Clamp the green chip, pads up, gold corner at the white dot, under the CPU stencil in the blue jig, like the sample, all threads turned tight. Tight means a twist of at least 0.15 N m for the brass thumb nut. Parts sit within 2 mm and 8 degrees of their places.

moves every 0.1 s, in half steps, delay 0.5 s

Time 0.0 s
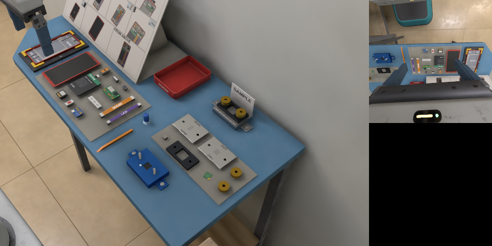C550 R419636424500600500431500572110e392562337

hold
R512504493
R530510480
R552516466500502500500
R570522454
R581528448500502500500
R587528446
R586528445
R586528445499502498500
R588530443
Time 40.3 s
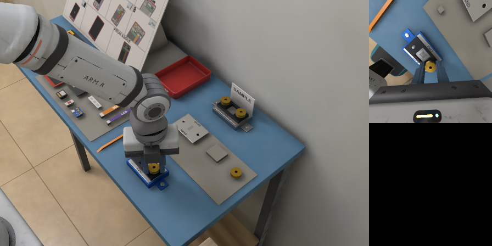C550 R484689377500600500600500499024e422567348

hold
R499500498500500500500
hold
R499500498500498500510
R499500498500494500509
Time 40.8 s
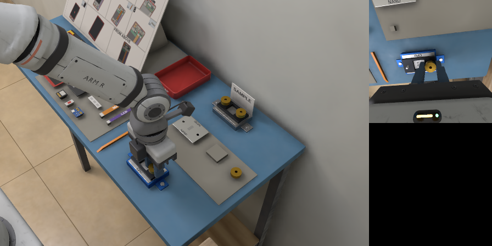C550 R484689377500600500561500421024e422567348

R499500498500482500500
R500498500500446500500
R500498500500410500500
R500500500500390500500
R500500500500386500500
R500500500500386500500
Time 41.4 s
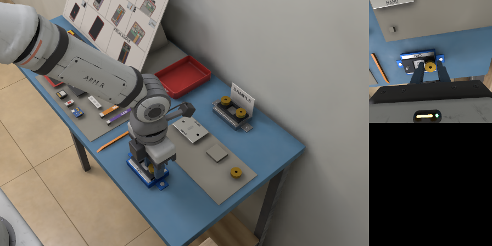C550 R484689377500600500564500423033e422567348

R500500500500386500500
R500500500500386500500
R500500500501388502500
R500500500501388502500
R500500500502386499500
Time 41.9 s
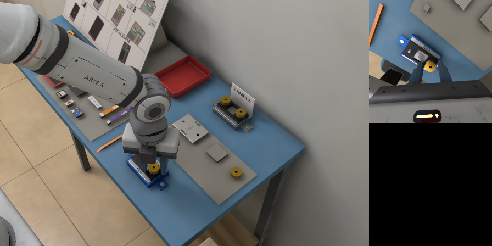C550 R484689377500600500600500496033e422567348

R500498500502386499500
R500498500500386500500
R500500500500386500500
R500500500500388500500
R500500500500388500500
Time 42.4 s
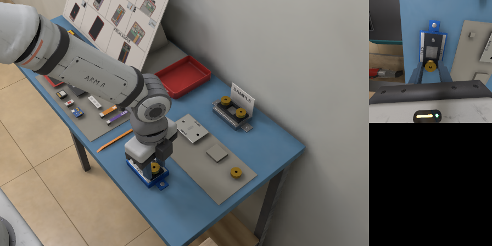C550 R484689377500600500555500584033e422567348

R500500500500386500500
R500500500500386500500
R500500500502386499500
R500500500502386499500
R500500500500388500500
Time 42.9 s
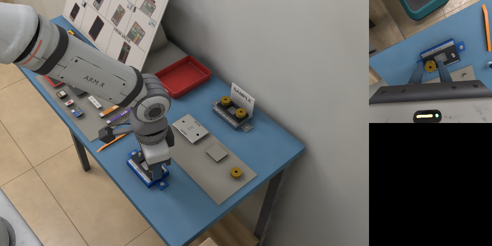C550 R484689377500600500456500590033e422567348

R500498500500388500500
R500498500500386500500
R499500498500386500500
R500500500500386500500
R500500500502386499500
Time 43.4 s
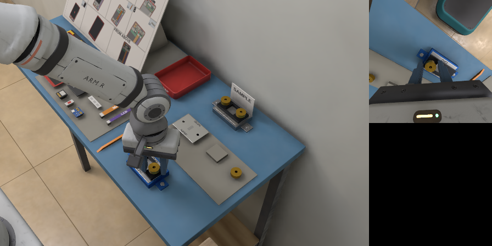C550 R484689377500600500400500507033e422567348

R500500500502388499500
R500500500500388500500
R500500500500394500500
R500500500500432500500
R499498498502474499500
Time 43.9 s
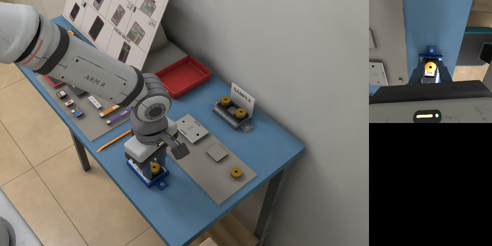C550 R484689377500600500444500417033e422567348

hold
R500500500
R500500500498502501487
R500500500498506501500
R500500500500518500500
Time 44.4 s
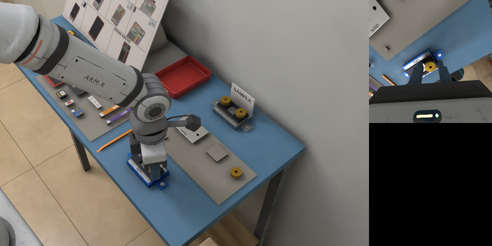C550 R484689377500600500521500402033e422567348

R500500500500554500500
R500500500500590500500
R500500500500610500500
R500500500500614500494
R500500500498614501500
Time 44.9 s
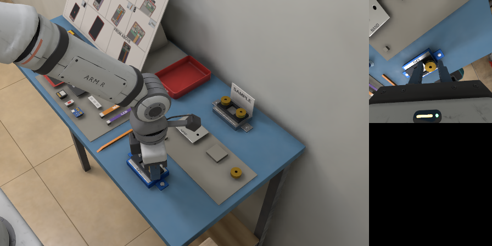C550 R484689377500600500519500402028e422567348

R500500500498614501500
R500500500498614501500
R500500500498614501500
R500500500498612501500
R500500500498612501500
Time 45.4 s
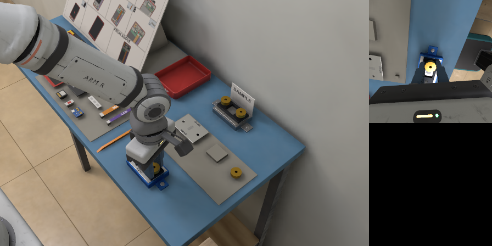C550 R484689377500600500437500422024e422567348

R500500500500614500500
R500500500500614500500
R500500500498614501500
R500500500498614501500
R500500500500614500500
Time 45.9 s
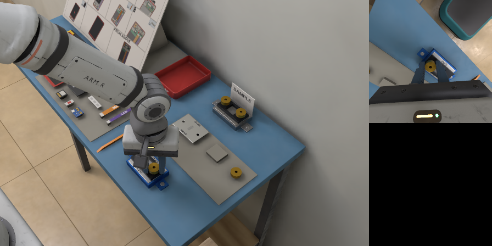C550 R484689377500600500401500514024e422567348

R500500500500614500500
R500500500500614500500
R500500500500614500500
R500500500500614500500
R500500500498612501500
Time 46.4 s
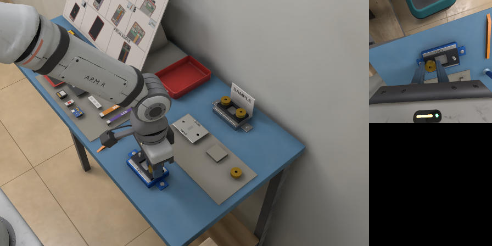C550 R484689377500600500462500593024e422567348

R500500500498612501500
R500500500498614501500
R500500500498614501500
R500500500498614501500
R500500500498614501500
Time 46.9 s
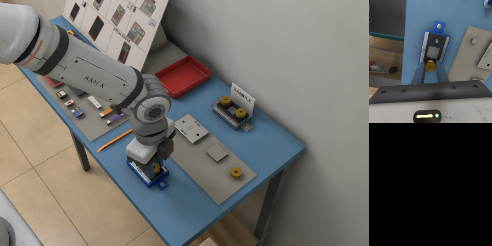C550 R484689377500600500561500579024e422567348

R500500500498614501500
R500500500498614501500
R500500500500606500500
R500500500500568500500
hold
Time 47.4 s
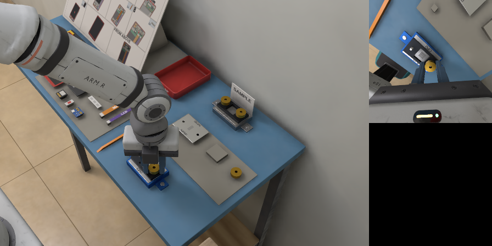C550 R484689377500600500599500488024e422567348

hold
hold
R500500500500494500510
R500500500500482500509
R500500500500446500500
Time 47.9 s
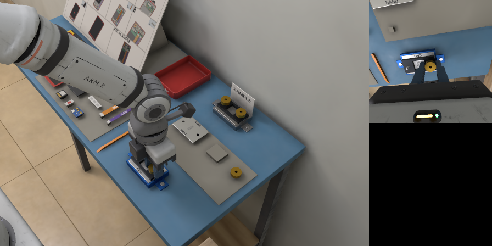C550 R484689377500600500559501419024e422567348

R500500500500410500500
R500500500500390500500
R500500500500386500500
R500500500502386499500
R500500500502388499500
R500498500500388500500
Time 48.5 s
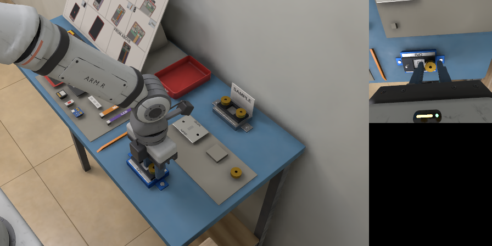C550 R484689377500600500579500438033e422567348

R500498500500386500500
R500500500501386502500
R499500498501386502500
R500500500500386500500
R500500500502388499500
